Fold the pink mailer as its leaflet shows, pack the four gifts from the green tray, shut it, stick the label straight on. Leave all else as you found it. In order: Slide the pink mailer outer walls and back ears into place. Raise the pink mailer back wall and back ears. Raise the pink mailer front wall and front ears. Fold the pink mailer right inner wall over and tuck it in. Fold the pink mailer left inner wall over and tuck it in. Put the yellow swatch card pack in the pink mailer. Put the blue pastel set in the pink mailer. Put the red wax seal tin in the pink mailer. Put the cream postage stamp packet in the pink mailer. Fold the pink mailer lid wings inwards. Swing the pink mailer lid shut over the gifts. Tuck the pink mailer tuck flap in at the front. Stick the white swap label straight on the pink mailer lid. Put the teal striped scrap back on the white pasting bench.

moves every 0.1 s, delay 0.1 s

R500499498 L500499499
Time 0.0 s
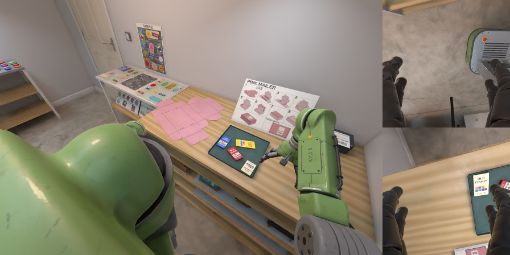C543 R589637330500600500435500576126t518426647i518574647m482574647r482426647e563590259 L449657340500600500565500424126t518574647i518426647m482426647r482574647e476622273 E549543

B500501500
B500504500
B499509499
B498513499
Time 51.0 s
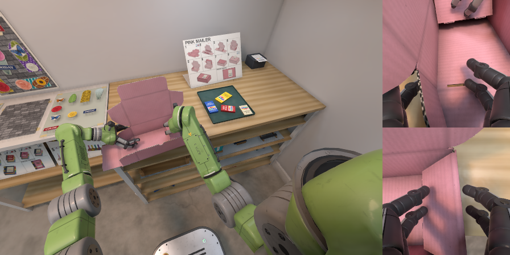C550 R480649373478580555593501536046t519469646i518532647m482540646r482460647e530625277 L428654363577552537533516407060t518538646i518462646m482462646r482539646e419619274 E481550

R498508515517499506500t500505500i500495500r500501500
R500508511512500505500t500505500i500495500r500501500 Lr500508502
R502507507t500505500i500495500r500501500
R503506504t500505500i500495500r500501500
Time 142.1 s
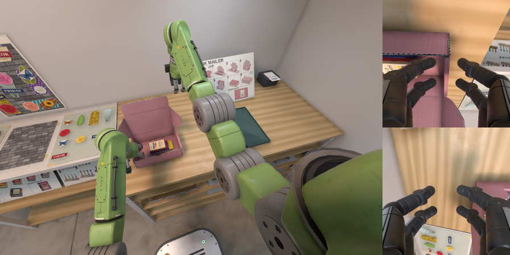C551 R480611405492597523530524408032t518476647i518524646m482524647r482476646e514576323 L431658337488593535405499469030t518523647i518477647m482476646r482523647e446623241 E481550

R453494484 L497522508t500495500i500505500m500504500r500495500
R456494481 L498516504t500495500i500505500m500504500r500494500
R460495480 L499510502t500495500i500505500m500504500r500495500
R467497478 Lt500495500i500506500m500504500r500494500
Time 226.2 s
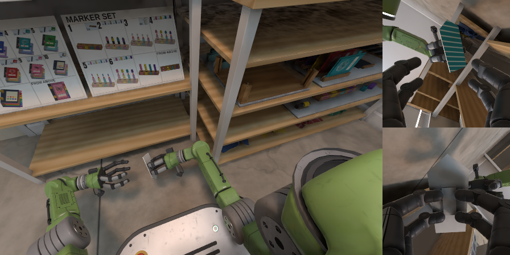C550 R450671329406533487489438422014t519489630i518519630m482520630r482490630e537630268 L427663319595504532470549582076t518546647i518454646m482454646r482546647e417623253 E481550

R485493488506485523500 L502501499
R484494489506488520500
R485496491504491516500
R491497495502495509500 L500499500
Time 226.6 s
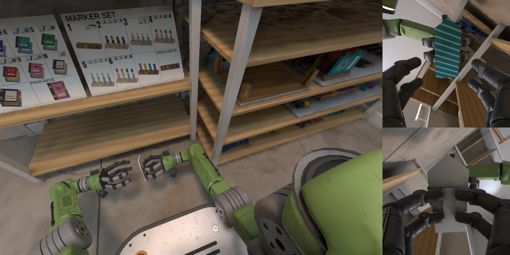C550 R443667324405504470524448418014t519489630i518519630m482520630r482490630e533633277 L428663319594500533472550582076t518546647i518454646m482454646r482546647e418624253 E481550

hold
hold
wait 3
L500499501
hold
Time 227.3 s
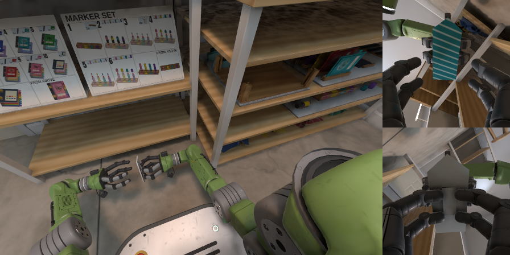C550 R442666323405500467528450418014t519489630i518519630m482520630r482490630e531633280 L428662319594500533472550582076t518546647i518454646m482454646r482546647e418624253 E481550

hold
hold
L506500502
L513500504e510507497
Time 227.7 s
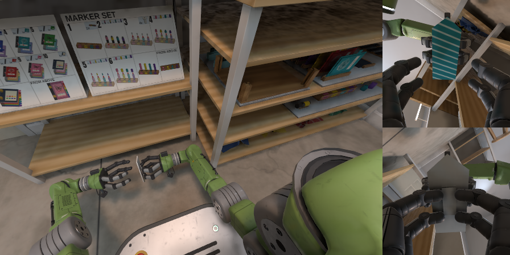C550 R442666323405500467528450418014t519489630i518519630m482520630r482490630e531633280 L428662320594500533471550582076t518546647i518454646m482454646r482546647e418624253 E481550

L517499505e513508496
L518499505e513507496
Ri500496499 L517499505501500500500e511505497
Rr500506497 L514500504e509504497
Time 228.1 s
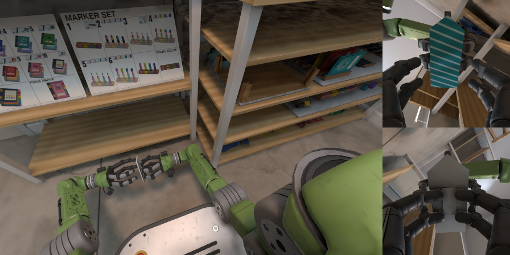C550 R442666323405500467528450418014t519489630i518519630m482520630r482490630e531633280 L434662322594500533472550582076t518546647i518454646m482454646r482546647e422627251 E481550

L511499503
L508499502
L505500501
L502499501
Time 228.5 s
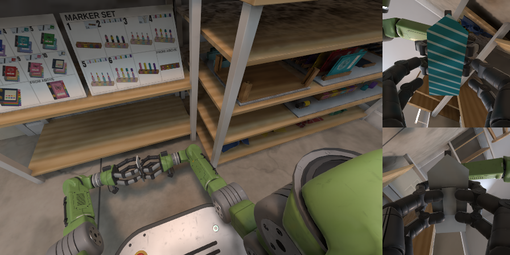C550 R442665323405500467528450418014t519489630i518519631m482520630r482490630e531633280 L440662323595500533472550582076t518546647i518454646m482454646r482546647e426628250 E481550

Ri500496498
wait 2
Lt500495500i500505500m500505500r500495500
hold
Lt500495500i500505500m500505500r500495500
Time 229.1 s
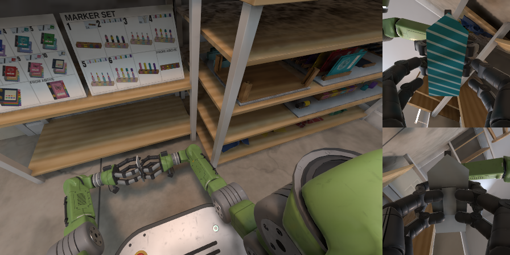C550 R442665323405500467528450418014t519489630i518519630m482520630r482490630e531633280 L440662324594500533472550582074t518544647i518455646m482455646r482545647e426628250 E481550

Lt500495500i500505500m500505500r500495500
Lt500495500i500505500m500505500r500495500
Lt500495500i500505500m500505500r500495500
Lt500495500i500505500m500505500r500495500
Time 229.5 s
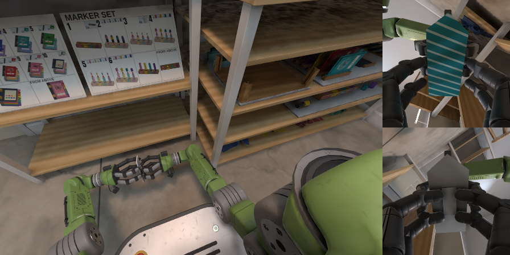C550 R442665323405500467528450418014t519489630i518519630m482520630r482490630e531633280 L440662324594500533472550582060t518537647i518461646m482461646r482538647e426628250 E481550

Lt500495500i500505500m500505500r500495500
Rr500505497 Lt500495500i500505500m500500501r500495500
Lt500499500i500499500m500499500r500495500
L500499500i500499500r500495500
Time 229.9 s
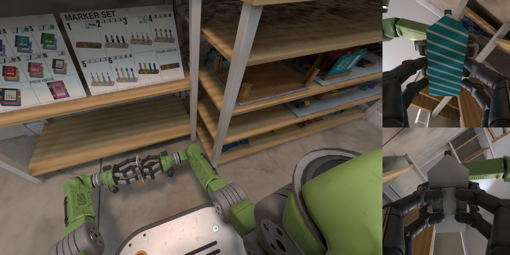C550 R442665323405500467528450418014t519489630i518519630m482520630r482490630e531633280 L440662323594500533472550582052t518533647i518465647m482464647r482532647e426628250 E481550

Lt500496499i500505499m500505499r500497499
Lt500492498i500511498m500511498r500493498
Lt500489497i500516497m500516497r500487497
hold
Lm500514498r500487497
Ri500497499m500497499r500504498
Rt500501500i500499500m500499500r500501500
Rt500499500i500501500m500501500r500499500
Rt500498500i500502500m500502500r500498500
Rt500497500i500503500m500503500r500497500
Rt500492500i500505500m500505500r500490500
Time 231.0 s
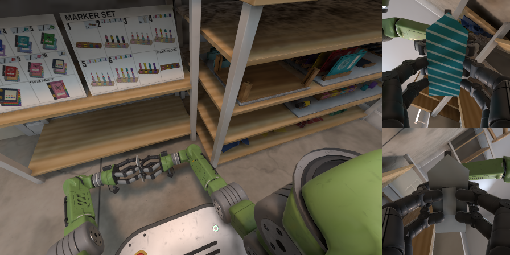C550 R442665323405500467528450418015t519488630i518520631m482521630r482490630e531633280 L440662324594500533472550582049t518531646i518466646m482465646r482531646e426628250 E481550

Rt500492500i500503500m500503500
Ri500500499m500501500r500493500
Ri500497500m500498500
Rm500496500
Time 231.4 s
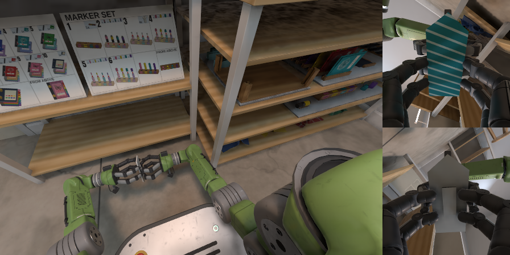C550 R442665323405500467528450418027t519480630i518523630m482524630r482480631e531633280 L440662324594500533472550582049t518531646i518466646m482465646r482531646e426628250 E481550

Rm500497500 L500499499
L499499499
L496499499
L492499497
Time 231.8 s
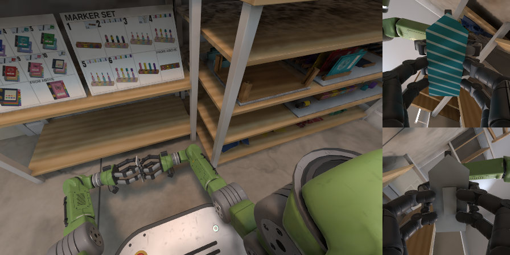C550 R442665323405500467528450418025t519479630i518521631m482521630r482479631e531633280 L440662323594500533472550582049t518531646i518466646m482465646r482531646e426628250 E481550

L489499496
L487500495
R500500500501500499500 L486499495500500501500
R499499501502500493500 L486497496499501509500
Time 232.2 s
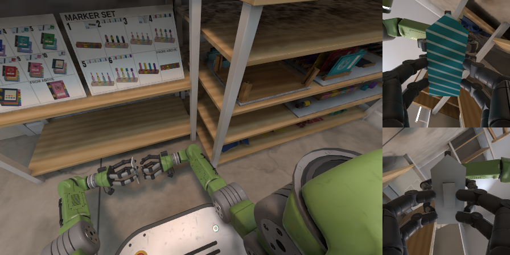C550 R442666323405500467528450418025t519479630i518521631m482521630r482479631e531633280 L434662322594500533471550582049t518531646i518466646m482465646r482531646e423627251 E481550

R499498502503501486500 L488496498499501519500
R502498504504502481500 L490493501499501525500
R505497506505502478500 L490492504499502528500
R510495508505502476500 L490491505499502530500
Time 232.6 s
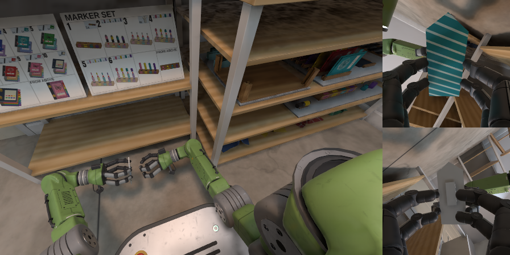C550 R442666325407522470516449415025t519479630i518521631m482521630r482479631e532631277 L429660321591527532459541582049t518531646i518466646m482465646r482531646e424625249 E481550

R514493509506502474500e501482496 L491490506498502531500
R520490510506502473500e500479498 L492490507498502532500e506495499
R525487511506502473500e499486500 L493490507498502532500e513500500
R530486511506502473500 L494491507498501532500
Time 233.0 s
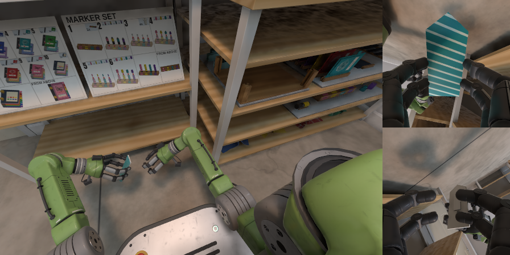C550 R450665329422558476494454411025t519479630i518521631m482521630r482479631e533625275 L424659324569566528447521582049t518531646i518466646m482465646r482531646e429624247 E481550

R533482511506502473500e497478504 L495490507499502532500e508502501
R534478512505502475500e495480507 L496492506499502531500e514502502
R535477511505501476500e494488510 L497494506499501530500e514503501
R533476510504501478500 L498495505498501527500e514506502
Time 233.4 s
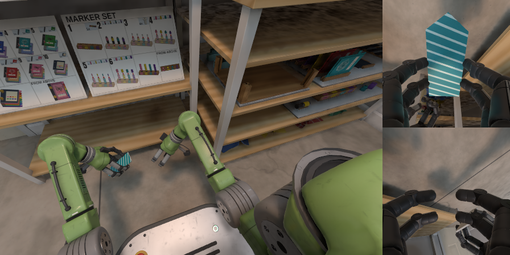C550 R465657334448584485475468409025t519479630i518521631m482521630r482479631e532618276 L421656327532591525445496583049t518531646i518466646m482465646r482531646e435624248 E481550

R528478508503501482500 L499495503498501523500
R517486505502500489500 L500498501499501514500
hold
L500500500
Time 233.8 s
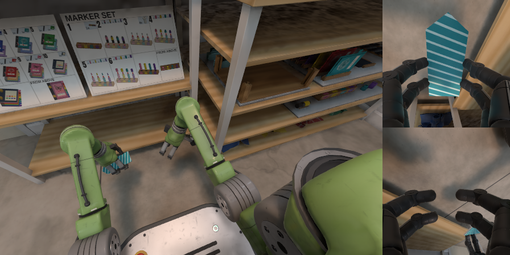C550 R475650337466594489468478408025t519479630i518521631m482521630r482479631e530612278 L420654328507597523449483584049t518531646i518466646m482465646r482531646e440626248 E481550

hold
hold
hold
R500500499
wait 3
R500499499 L500498500
R500496499 L500496500
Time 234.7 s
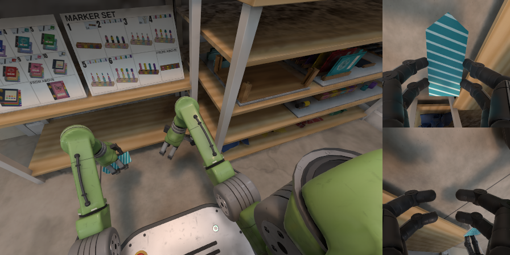C550 R475650337467594489468478408025t519479630i518521631m482521630r482479631e530611278 L420655328507597523449483584049t518531646i518466646m482465646r482531646e440626248 E481550

R500492500e499504503 L500492500e501493499
R501488500e498501503 L500489499e501491500
R501488500e499494502 L501488499e500492500
R500490500e500491501 L500490500e500492501
